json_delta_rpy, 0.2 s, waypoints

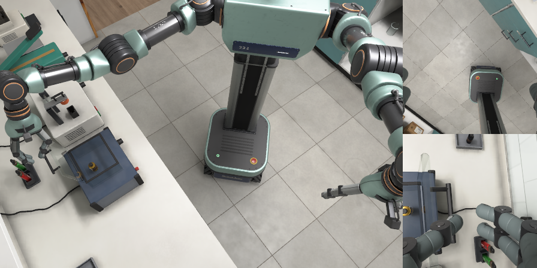R 638 -655 359, 47 4 -88, 64 -70 31, 14, tips 0 -16 145, 12 15 147, -12 15 147. L 659 236 504, -1 0 -100, 0 -100 0, 126, tips 0 75 145, 12 -74 147, -12 -74 147. Camera 885 -102 1213, -42 -7 -90, -16 99 0

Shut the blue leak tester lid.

{"right": {"position": {"x": 0.6, "y": -0.5, "z": -0.1}, "rotation": {"roll": -0.1, "pitch": 0.0, "yaw": -0.1}, "thumb": {"thumb_x": 0.0, "thumb_y": -0.2, "thumb_z": 0.1}, "index": {"index_x": 0.0, "index_y": -0.2, "index_z": 0.1}, "middle": {"middle_x": 0.0, "middle_y": 0.3, "middle_z": 0.1}}, "left": {"position": {"x": 0.0, "y": -0.2, "z": 0.1}, "rotation": {"roll": 0.0, "pitch": -0.1, "yaw": 0.0}}}
